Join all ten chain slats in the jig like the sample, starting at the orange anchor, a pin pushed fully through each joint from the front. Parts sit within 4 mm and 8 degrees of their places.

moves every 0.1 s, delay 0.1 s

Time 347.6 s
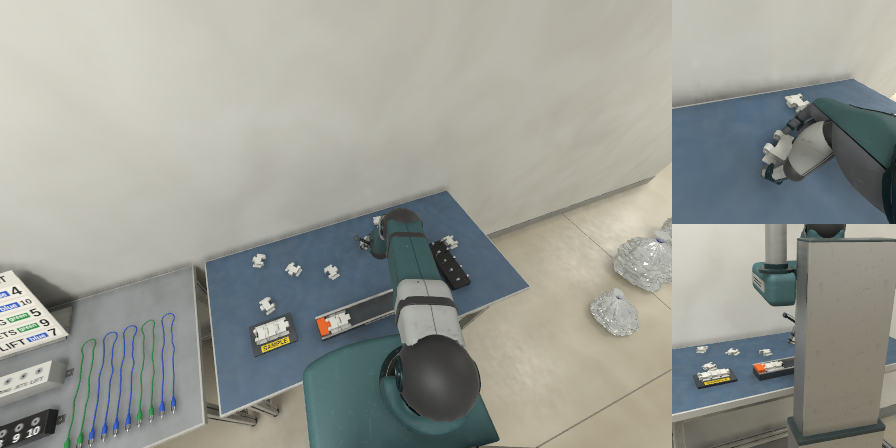C552 R529763424461589526555500584039t515510625i515584625m506544574e535637350

R499500500
hold
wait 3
R502498501t500503500i500496500
R504497502499500500500
R505498502499500499500t500503500
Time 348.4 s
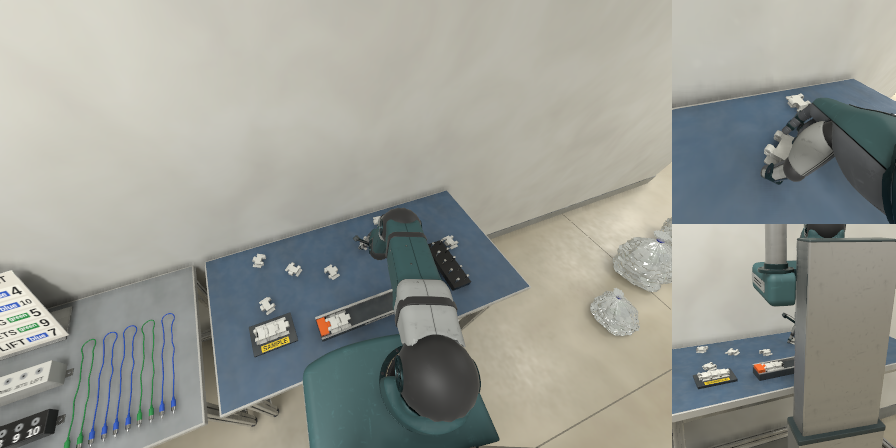C552 R529763425462589526555500584036t516511625i515582625m506544574e536637350

R505499502t500502500i501497500
R504500501t500508499i501491499m500500498
R502501500t500501500i500498500m500500501
R500502500i500503500m500500501
R500502500i499505500
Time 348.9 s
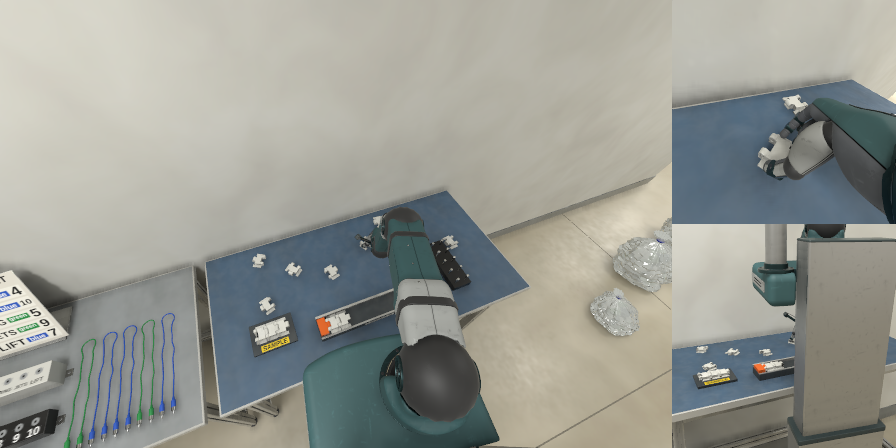C552 R531763425462589525555500584028t516516624i516576625m506544574e536637350

hold
hold
hold
Rt500506499i500495500
hold
Ri500495500
